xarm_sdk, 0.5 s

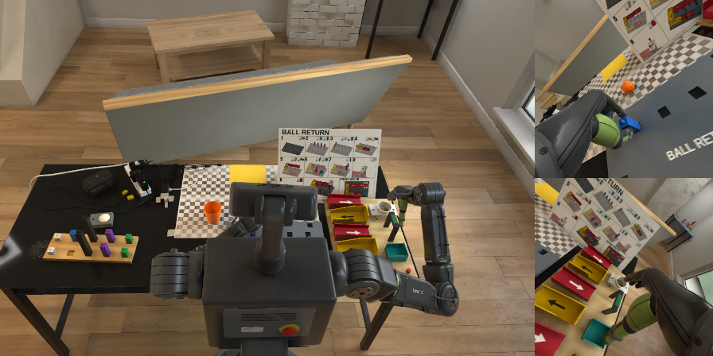R 403 -473 222, -2 0 -100, 100 1 -2, 96, tips 15 -12 123, 21 106 124, 4 106 125, -13 107 122, -28 104 102. L 450 17 67, 5 2 -100, -100 -2 -5, 6, tips 15 -33 124, 16 -63 125, 7 -45 63, -10 -44 56, -22 -42 51. Base. Camera -448 56 1247, 70 -6 -71, -4 -100 5
right.set_servo_cartesian([403.1, -473.1, 222.0, -179.0, -0.2, 90.4])
right.set_gripper_position(850)
right.move_thumb(15.0, -12.1, 123.0)
right.move_index(21.1, 105.7, 124.2)
right.move_middle(4.0, 106.4, 125.3)
right.move_ring(-12.5, 106.8, 121.6)
right.move_little(-28.2, 104.4, 102.2)
left.set_servo_cartesian([449.7, 17.0, 66.6, -177.0, 1.3, -88.7])
left.set_gripper_position(50)
left.move_thumb(15.4, -33.4, 123.9)
left.move_index(16.1, -63.1, 125.4)
left.move_middle(6.5, -45.0, 62.8)
left.move_ring(-9.8, -43.5, 55.6)
left.move_little(-22.1, -41.9, 50.8)
base.move(0.0, 0.0, 0.0)

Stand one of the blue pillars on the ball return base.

right.set_servo_cartesian([403.2, -473.0, 222.0, -179.0, -0.2, 90.4])
right.move_thumb(14.9, -12.0, 123.1)
right.move_index(21.1, 105.6, 124.3)
right.move_middle(3.9, 106.3, 125.3)
right.move_ring(-12.6, 106.7, 121.6)
right.move_little(-28.2, 104.3, 102.2)
left.set_servo_cartesian([450.4, 16.4, 62.1, -177.0, 1.3, -88.7])
left.set_gripper_position(0)
left.move_thumb(18.4, -46.4, 119.9)
left.move_index(17.9, -49.3, 121.2)
left.move_middle(6.5, -44.8, 63.3)
left.move_ring(-9.8, -43.7, 55.4)
left.move_little(-21.4, -41.2, 50.6)
base.move(0.1, 0.1, 0.0)
